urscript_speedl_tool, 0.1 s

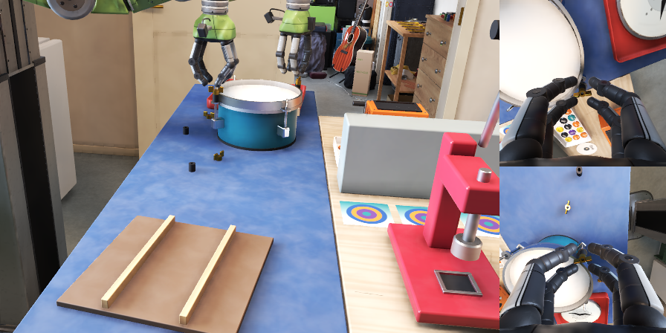R -73 290 1173, -1 100 0, -97 -1 24, 15, tips 18 -16 147, 18 15 146, -18 16 146, -18 -16 146. L 127 291 1327, 0 100 0, 51 0 86, 15, tips 18 16 146, 18 -16 147, -18 -15 147, -18 15 146. Base. Camera 459, 2 40 92, 100 -4 0

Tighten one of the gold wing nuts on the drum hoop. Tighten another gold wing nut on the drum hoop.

speedl(in_tool([-0.003, -0.037, 0.000, -0.05, -0.01, -2.21]), a=5) # right
rq_move(224) # right
set_thumb([0.000, 0.000, 0.000]) # right
set_index([0.000, 0.000, 0.000]) # right
set_middle([0.000, 0.000, 0.000]) # right
set_ring([0.000, 0.000, 0.000]) # right
speedl(in_tool([-0.002, -0.041, 0.004, 0.01, 0.01, -2.20]), a=5) # left
rq_move(223) # left
set_thumb([0.000, 0.000, 0.000]) # left
set_index([0.000, 0.000, 0.000]) # left
set_middle([0.000, 0.000, 0.000]) # left
set_ring([0.000, 0.000, 0.000]) # left
set_base([0.000, 0.000, 0.00])
